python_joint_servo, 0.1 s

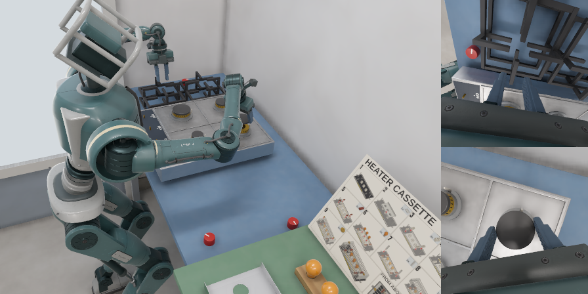R joints 82 6 -74 71 -116 81 33, 584 54 165, 36 20 -91, 49 -87 0, 67. L joints 110 88 -105 100 -76 92 -78, 376 451 165, 0 -21 -98, 100 -1 1, 30. Torso joints 341. Base. Camera -84 -1105 1066, 35 70 -62, 91 -41 6
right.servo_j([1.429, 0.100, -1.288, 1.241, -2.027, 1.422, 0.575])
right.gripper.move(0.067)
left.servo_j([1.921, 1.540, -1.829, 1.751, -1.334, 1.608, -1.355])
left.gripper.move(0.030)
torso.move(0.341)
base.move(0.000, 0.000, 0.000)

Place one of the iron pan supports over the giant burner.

right.servo_j([1.424, 0.109, -1.285, 1.254, -2.031, 1.412, 0.580])
right.gripper.move(0.056)
left.servo_j([1.917, 1.541, -1.830, 1.752, -1.335, 1.602, -1.355])
